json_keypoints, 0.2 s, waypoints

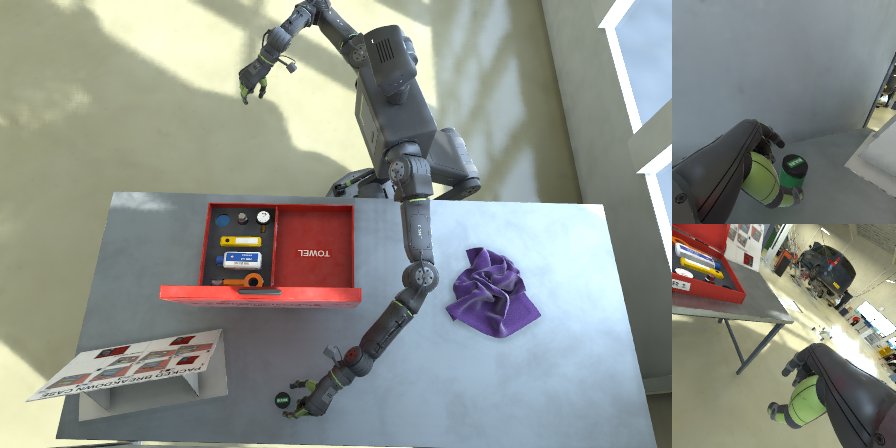R 433 -247 951, 17 7 -98, 91 36 19, 27, tips 15 17 125, 15 76 125, 7 43 74, -10 40 66, -21 39 59. L 548 736 880, 79 -21 -57, -44 -85 -30, 43, tips 15 -7 124, 15 -85 125, 6 -44 74, -10 -40 66, -21 -40 59. Base. Camera 468 828 2278, -12 -38 -92, -96 28 2
{"right": {"points": [412.6, -255.3, 1068.8, 411.6, -255.2, 946.5, 454.8, -238.2, 955.3], "thumb": [15.0, 17.4, 124.6], "index": [14.7, 75.9, 125.1], "middle": [6.6, 43.4, 73.8], "ring": [-9.7, 40.5, 65.8], "little": [-21.3, 39.1, 59.1]}, "left": {"points": [453.2, 760.9, 948.4, 534.8, 709.7, 870.3, 562.2, 762.7, 889.3], "thumb": [15.0, -6.8, 124.4], "index": [14.8, -85.0, 125.0], "middle": [6.5, -43.9, 74.0], "ring": [-9.7, -40.2, 65.7], "little": [-21.1, -39.6, 59.2]}, "base": [0.0, 0.0, 0.000]}

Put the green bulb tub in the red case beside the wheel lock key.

{"right": {"points": [412.9, -255.2, 1069.2, 411.3, -255.4, 947.0, 454.2, -238.3, 955.4], "thumb": [15.1, 17.7, 124.1], "middle": [6.6, 43.2, 73.0], "ring": [-9.8, 40.4, 65.7], "little": [-21.1, 39.1, 59.2]}, "left": {"points": [472.5, 755.9, 934.4, 554.3, 705.0, 856.6, 581.2, 756.3, 875.0], "thumb": [15.1, -8.1, 124.4], "index": [14.8, -84.9, 125.0], "middle": [6.4, -43.5, 73.8], "ring": [-9.8, -41.0, 65.1], "little": [-20.8, -39.6, 59.3]}, "base": [0.1, -0.1, 0.000]}
